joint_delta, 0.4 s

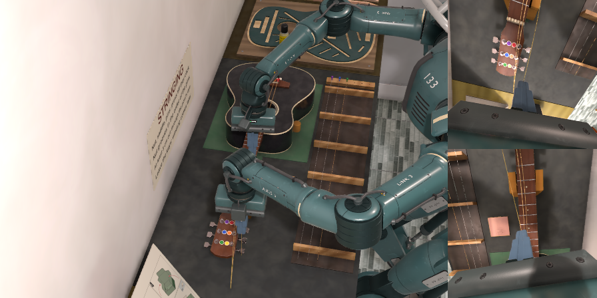R joints 91 5 -103 65 -79 72 139, 528 33 832, 0 14 -99, 99 15 2, 0. L joints 94 55 -103 90 93 -80 -53, 498 316 848, -1 -2 -100, -100 -5 1, 0. Torso joints 322. Base. Camera 284 1338 2086, 17 -71 -69, -98 -22 -2

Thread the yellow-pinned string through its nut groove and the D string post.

R512496484420495553408501 L460466534452576568458500 T497 B500500500
